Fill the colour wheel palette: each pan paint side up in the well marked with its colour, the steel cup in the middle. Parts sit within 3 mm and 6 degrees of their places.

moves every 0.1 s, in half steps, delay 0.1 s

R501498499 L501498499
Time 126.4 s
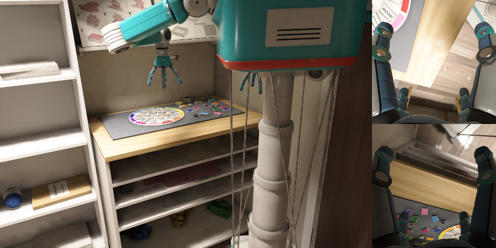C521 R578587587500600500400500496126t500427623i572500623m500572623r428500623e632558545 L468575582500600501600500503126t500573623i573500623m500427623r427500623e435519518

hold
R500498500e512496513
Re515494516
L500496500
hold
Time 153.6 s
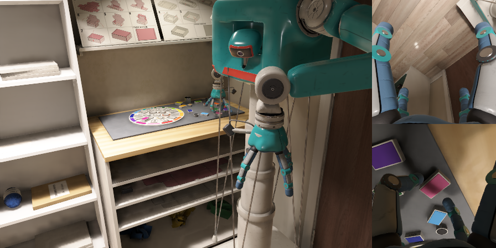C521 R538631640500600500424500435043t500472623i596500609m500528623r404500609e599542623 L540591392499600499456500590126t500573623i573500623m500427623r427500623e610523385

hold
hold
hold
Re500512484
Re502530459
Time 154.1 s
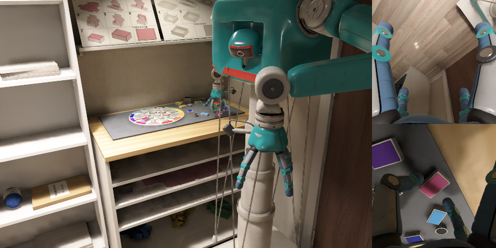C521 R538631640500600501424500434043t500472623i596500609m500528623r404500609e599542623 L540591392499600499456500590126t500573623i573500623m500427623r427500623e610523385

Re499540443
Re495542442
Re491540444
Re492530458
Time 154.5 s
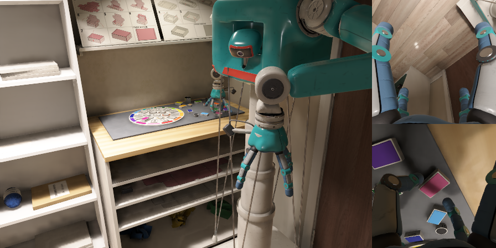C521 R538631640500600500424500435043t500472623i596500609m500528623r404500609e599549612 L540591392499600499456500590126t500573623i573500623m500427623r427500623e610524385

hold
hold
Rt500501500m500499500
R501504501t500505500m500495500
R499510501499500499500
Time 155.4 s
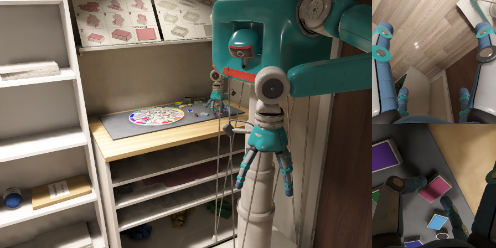C521 R538634640501600500424500434031t500478623i596500609m500522623r404500609e597554607 L540591392499600499456500590126t500573623i573500623m500427623r427500623e610524385

R500502500t500505500m500495500
Rt500502499m500496498
Ri498500501r503500502
R499498501i498500502r503500503
R494486500500502500500i497500502
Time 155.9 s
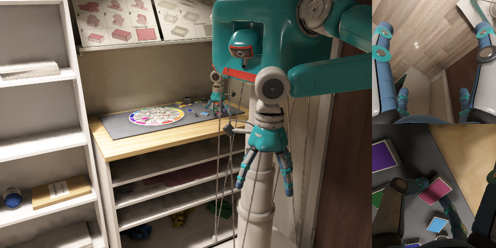C521 R538635640501600500424500434025t500481623i595500610m500519623r406500610e596554607 L540591392499600499456500590126t500573623i573500623m500427623r427500623e610524385

R487470497500504500500i496500503m500497499r503500502
R464454489500510500500
R437446484500516500500e474526509
R405460477500522500500t500503499r501500501e446552513
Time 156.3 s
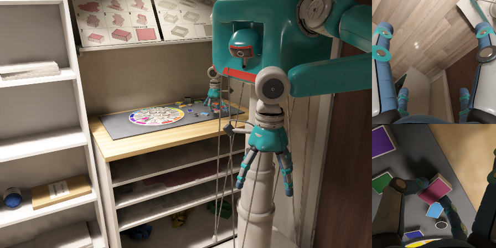C521 R532628638501600500421500439025t500481623i591500612m500519623r409500612e596555608 L540591392499600499456500590126t500573623i573500623m500427623r427500623e610524385

R384480472500526500500e419568516
R375494469500528500500e400574513
R373498468500530500500
R372498467500532500500
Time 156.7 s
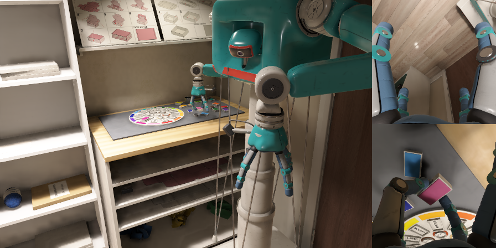C521 R507624632501600500411500455025t500481623i591500613m500520623r410500613e580568611 L540591392499600499456500590126t500573623i573500623m500427623r427500623e610523385

R370498465500532500500
R372500467500530500500
R373500468501530501500e373532478
R373500468501530501500
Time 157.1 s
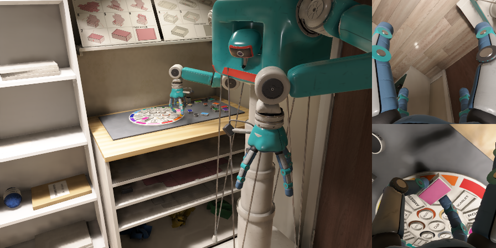C521 R479624625501600500403501478025t500481623i591500613m500520623r410500613e553580611 L540591392499600499456500590126t500573623i573500623m500427623r427500623e610523385

R376500468499528501500
R396510472499524501500
R419520479501520501500
R452520487501512501500
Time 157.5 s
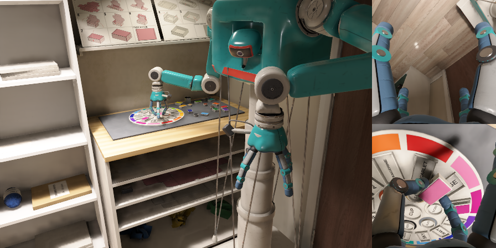C521 R454626618501600499400501498025t500481623i591500613m500520623r410500613e527582606 L540591392500600499456500590126t500573623i573500623m500427623r427500623e610523385

R478514494
R493508499500502500500
hold
hold
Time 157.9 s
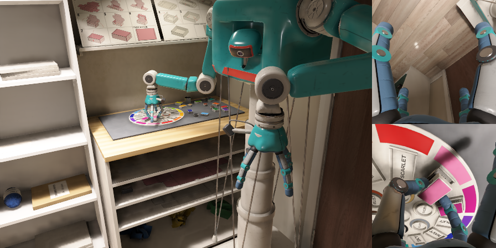C521 R449629617501600500400501502025t500481623i591500613m500520623r410500613e520582604 L540591392500600499456500590126t500573623i573500623m500427623r427500623e610523385

hold
hold
hold
R503498500
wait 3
R500500500
R499504499
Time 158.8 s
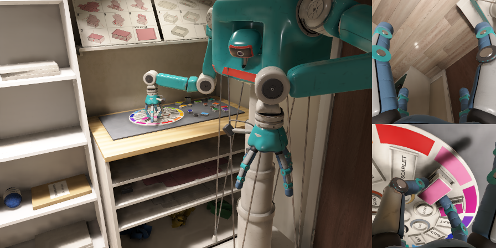C521 R450630617501600500400501502025t500481623i591500613m500520623r410500613e520582604 L540591392500600499456500590126t500573623i573500623m500427623r427500623e610523385

R499506499
R500506500
R500506500
R500504500
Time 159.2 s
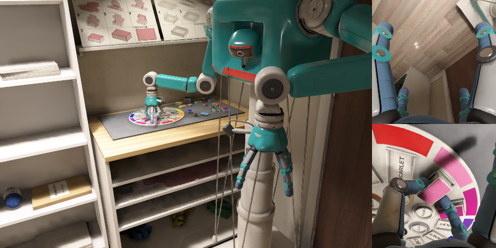C521 R449631617501600500400501502025t500481623i591500613m500520623r410500613e520582604 L540591392500600499456500590126t500573623i573500623m500427623r427500623e610523385

hold
hold
Rt500501500m500499500
R503498500t500501500m500500501
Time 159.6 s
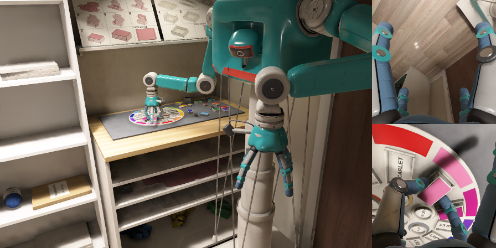C521 R449632617500600500400500502025t500481623i591500613m500519623r410500613e520582604 L540591392500600499456500590126t500573623i573500623m500427623r427500623e610523385

Rt500499500m500502500
R501494501t500497500m500503500
R500484500t500496500m500504500
R501470501t500492500i501500499m500507500r498500499
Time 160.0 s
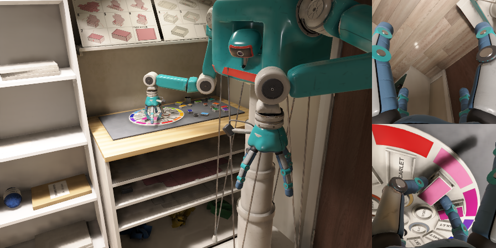C521 R450631617501600500400501502029t500479624i591500613m500522623r410500613e520582604 L540591392500600499456500590126t500573623i573500623m500427623r427500623e610523385

R510458506i503500497r496500497
R525454514500498500500i504500497r496500497
R551466527499494501500r497500497
R579484538499490501500i502500498
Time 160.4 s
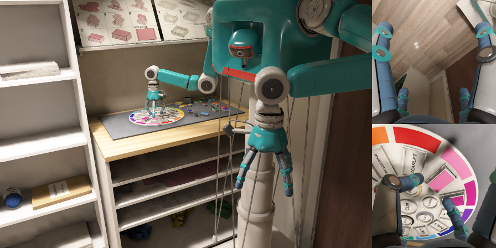C521 R453623619500600500400500501042t500472624i594500610m500528623r406500611e522582605 L540591392500600499456500590126t500573623i573500623m500427623r427500623e610523385

R602496548500488500500i501500499r497500497
R614498555500486500500e605494521
R620498558500486500500i501500499r497500497e609486516
R621498559500486500500r497500497
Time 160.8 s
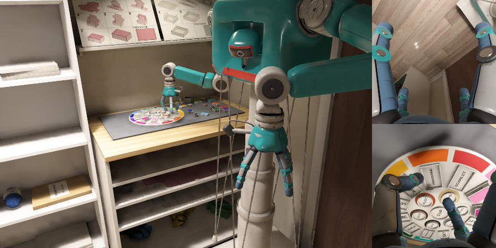C521 R476622630500600500400500491043t500472624i595500609m500528623r406500611e541582610 L540591392500600499456500590126t500573623i573500623m500427623r427500623e610524385

R620498558500486500500
R620498558500484500500i501500500
R620498558500486500500
R621498556501486499500e591454497
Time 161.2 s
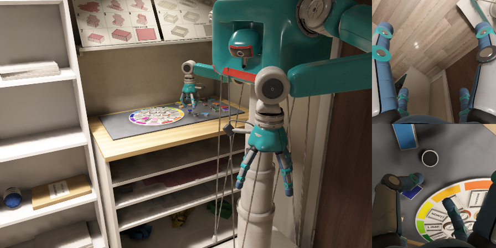C521 R502622642499600500402499480043t500472624i597500608m500528623r407500611e566575614 L540591392500600499456500590126t500573623i573500623m500427623r427500623e610524385

R620504558501486499500e582452492
R615512554500486500500e572452491
R599524548500488500500e550464491
R579536538500490500500
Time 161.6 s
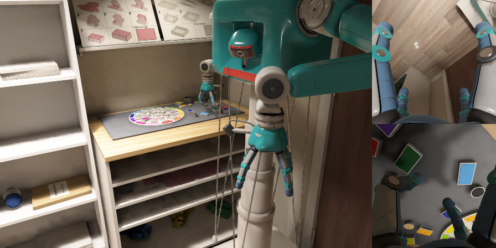C521 R527624655500600500405500470043t500472624i597500608m500528623r407500611e584564613 L540591392499600499456500590126t500573623i573500623m500427623r427500623e610523385

R550534523
R525524511500498500500
R509512505
hold
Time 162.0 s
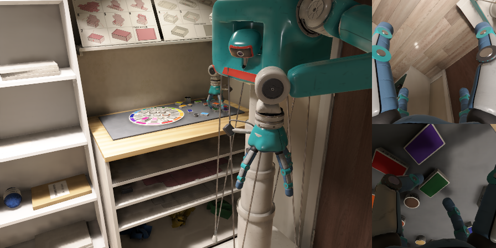C521 R537631659499600500406499467043t500472624i596500608m500528623r407500611e589561611 L540591392499600499456500590126t500573623i573500623m500427623r427500623e610524385

hold
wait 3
R497498500
R496498499
hold
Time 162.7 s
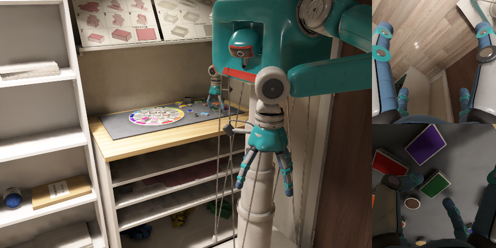C521 R537631659499600500406499467043t500472624i596500608m500528623r407500611e589561611 L540591392499600499456500590126t500573623i573500623m500427623r427500623e610524385

hold
hold
R500504500t500506500m500495500r497500497
R500510500500498497500
R499514501t500506500m500495500
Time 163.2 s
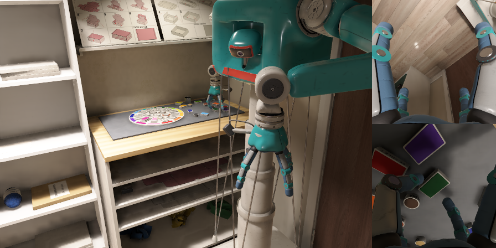C521 R536632659500600500406499467041t500473624i596500608m500527623r407500611e588561611 L540591392499600499456500590126t500573623i573500623m500427623r427500623e610524385

R499516501500500500500t500506500m500495500
R500512500t500506500m500495500
R501506499t500506500m500495500
Rt500502500m500494500
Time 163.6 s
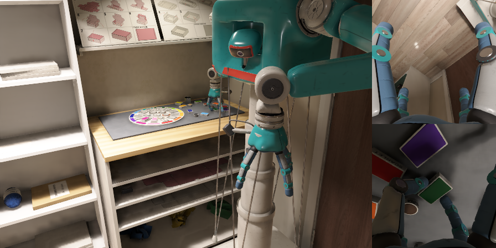C521 R536635659500600500406500466027t500481624i596500608m500521623r407500611e587562612 L540591392499600499456500590126t500573623i573500623m500427623r427500623e610524385

Rt500503498i499500501m500496498r497500498
R500500500i498500502r499500499
R500498500i497500502
R500486500i497500502r501500501
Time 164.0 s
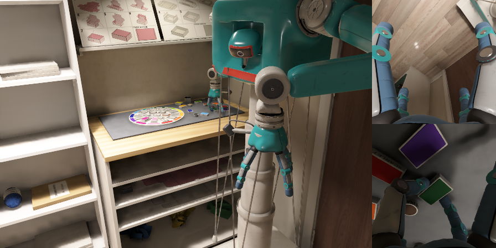C521 R536635659500600500406500466025t500482623i596500609m500520623r406500611e587562612 L540591392499600499456500590126t500573623i573500623m500427623r427500623e610524385

R494470500i498500502r503500502
R475454504500502500500i497500502
R451446507500506500500
R418458511500510500500e453522535
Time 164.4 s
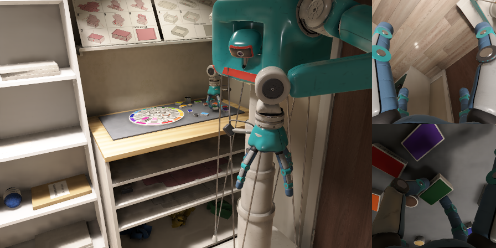C521 R534630659500600500406500467025t500482623i593500612m500521623r409500613e587561613 L540591392499600499456500590126t500573623i573500623m500427623r427500623e610524385

R392478514500514500500
R375492515500514500500
R371496516500516500500
R371498516500516500500r501500501
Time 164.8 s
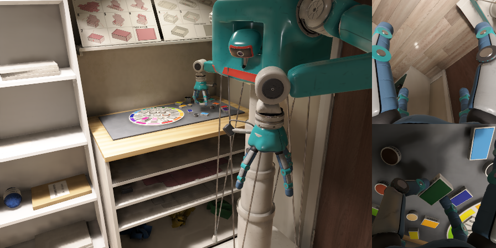C521 R512624662500600500403500475025t500482623i590500613m500521623r409500613e572567623 L540591392499600499456500590126t500573623i573500623m500427623r427500623e610524385

R369498515500516500500
R369498515500516500500e377514524
R371498516500514503500e372506518
R371500516501514501500
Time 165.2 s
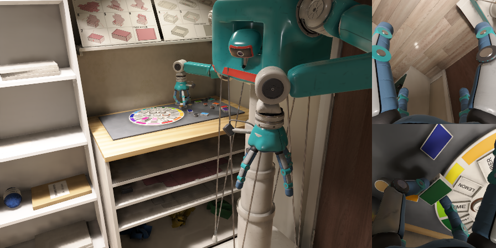C521 R483624666501600500401501487025t500482623i590500613m500521623r410500614e546572631 L540591392499600499456500590126t500573623i573500623m500427623r427500623e610523385

R376502516500514500500
R395510513500512500500
R420520509501510501500
R451520504501506501500
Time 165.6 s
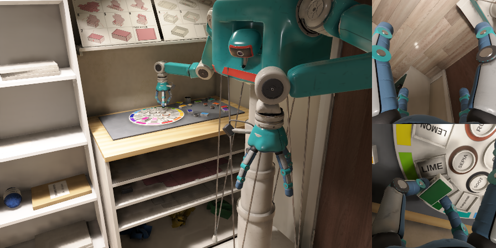C521 R457625669501600499400501498025t500482623i590500613m500521623r410500614e520568633 L540591392500600499456500590126t500573623i573500623m500427623r427500623e610523385

R479514503
R493508502500502500500
hold
hold
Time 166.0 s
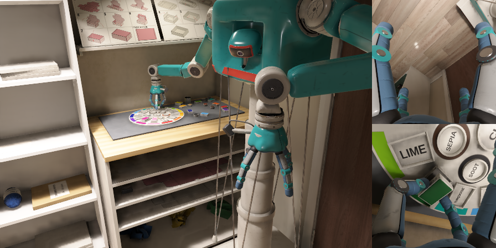C521 R450629670501600500400501501025t500482623i590500613m500521623r410500614e511566633 L540591392499600499456500590126t500573623i573500623m500427623r427500623e610523385

hold
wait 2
R503498500
hold
hold
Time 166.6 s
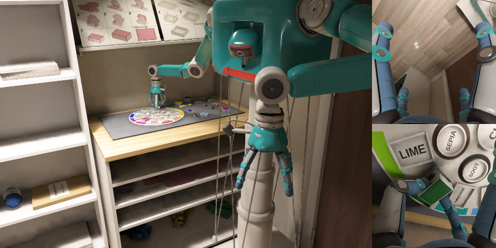C521 R450629670500600500400500501025t500482623i590500613m500521623r410500614e511566633 L540591392500600499456500590126t500573623i573500623m500427623r427500623e610523385

hold
R504502501
R507506501500502500500
R507510501
R504510501
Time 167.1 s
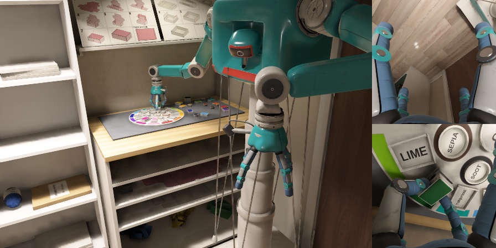C521 R451630670500600500400500502025t500482623i590500613m500521623r410500614e512567633 L540591392500600499456500590126t500573623i573500623m500427623r427500623e610523385

R501508501
R500504500
hold
hold
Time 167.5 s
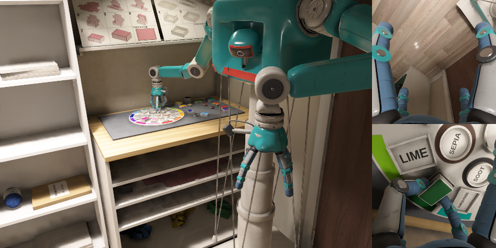C521 R451632670500600500400500502024t500482623i590500613m500520623r410500614e512567632 L540591392499600499456500590126t500573623i573500623m500427623r427500623e610523385

Rt500501500m500498500
Rt500501500m500500501
R503498500t500499500m500502500
R503496500t500497500m500503500
R500486500t500496500m500504500
R501472501t500491500i502500499m500507500r498500499
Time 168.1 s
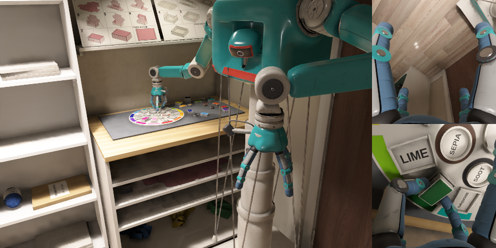C521 R451632670500600500400500502028t500481623i590500613m500522623r410500614e512567632 L540591392500600499456500590126t500573623i573500623m500427623r427500623e610523385

R510462501i504500497m500505500r496500497
R523460501i504500497r496500496
R548474503i504500497r497500497
R577488504r497500497
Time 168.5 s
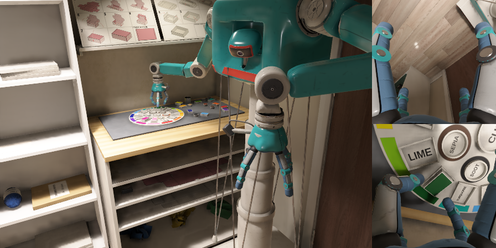C521 R453625670500600500400500502042t500472623i593500611m500528623r408500612e516567634 L540591392500600499456500590126t500573623i573500623m500427623r427500623e610523385

R606496503
R628498504e615520485
R636498503
R638498504
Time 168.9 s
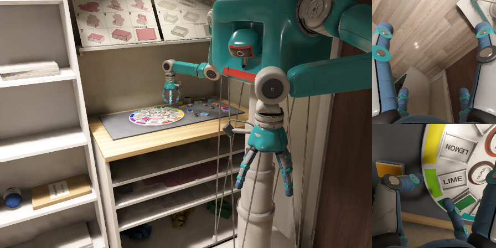C521 R475624671500600500400500502043t500472623i596500609m500528623r408500612e536571633 L540591392500600499456501590126t500573623i573500623m500427623r427500623e610523385

R635498505
R633500503
R636502503
R631506503e591480458
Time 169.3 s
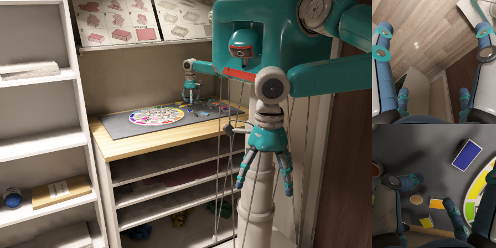C521 R505624671500600500400500502043t500472623i596500609m500528623r408500612e562570627 L540591392500600499456500590126t500573623i573500623m500427623r427500623e610523385

R612518503e568486459
R587530502500500500500
R554530502
R528520501
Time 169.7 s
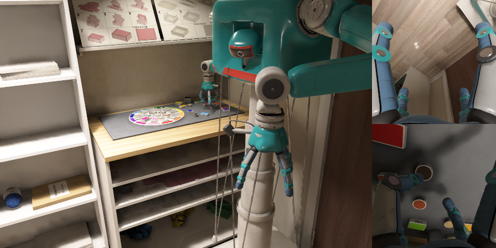C521 R529628672500600500400500502043t500472623i596500609m500528623r408500612e577566619 L540591392499600499456500590126t500573623i573500623m500427623r427500623e610524385

R511510499
hold
hold
hold
hold
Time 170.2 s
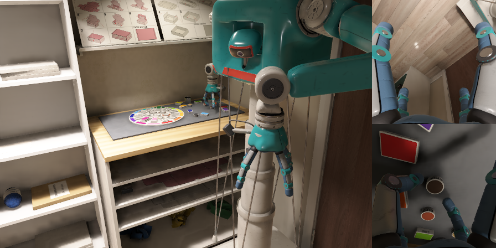C521 R533631672500600500400500502043t500472623i596500609m500528623r408500612e579566618 L540591392499600499456500590126t500573623i573500623m500427623r427500623e610524385

hold
R497498500
hold
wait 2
R499504501t500506500m500495500r496500496
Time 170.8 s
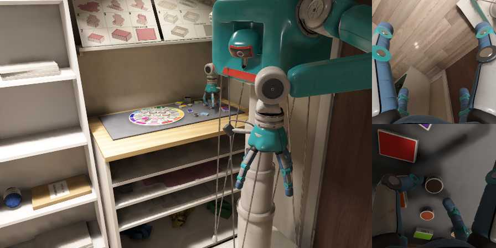C521 R533631672500600500400500502043t500472623i596500609m500528623r408500612e579566618 L540591392499600499456500590126t500573623i573500623m500427623r427500623e610524385

R497512500
R497518500t500506500m500495500
R500518500t500506500m500495500
R501512501t500506500m500495500
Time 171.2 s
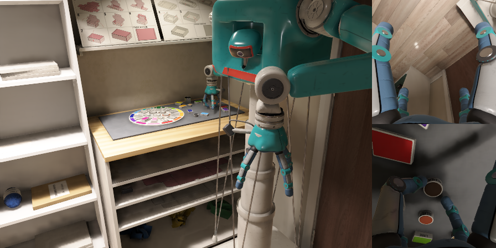C521 R532634672500600500400500502031t500478623i596500609m500523623r408500612e578567618 L540591392499600499456500590126t500573623i573500623m500427623r427500623e610524385

R501508501t500506500m500495500
Rt500506500m500497500
Rt500503498m500496498r496500497
Rt500502498i498500501r498500498
